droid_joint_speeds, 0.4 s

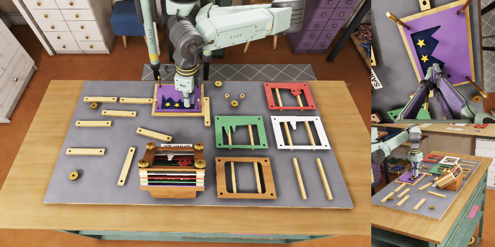R joints -59 105 68 132 64 96 41, 539 -63 907, 0 0 -100, -88 48 0, 0. Torso joints 577. Base. Camera 997 -160 1508, -52 10 -85, 22 98 -2

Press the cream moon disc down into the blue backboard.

[0.00, -0.03, 0.07, 0.03, 0.08, -0.04, -0.01, 1.00, -0.002, 0.000, 0.000, 0.000]
